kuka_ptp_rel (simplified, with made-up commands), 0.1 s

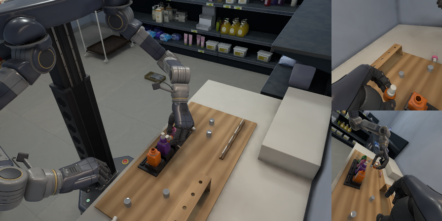R joints 80 73 -84 71 129 -81 -84, 459 -356 229, 12 32 -94, 32 88 34, 25, tips 15 19 125, 15 74 126, 6 44 74, -10 40 66, -22 39 59. L joints 21 46 -63 85 52 -65 21, 503 -53 157, -22 -33 -92, -85 53 1, 21, tips 15 -27 124, 23 -64 125, 6 -63 125, -10 -42 56, -22 -42 51. Torso joints 684. Base. Camera 859 -578 803, -45 63 -63, 84 55 -5

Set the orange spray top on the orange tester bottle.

R: GRIP(24.5)
L: PTP_REL {A1 -1.62, A2 0.66, A3 2.79, A4 -4.36, A5 9.81, A6 -2.35, A7 -6.80}
L: GRIP(6.3)
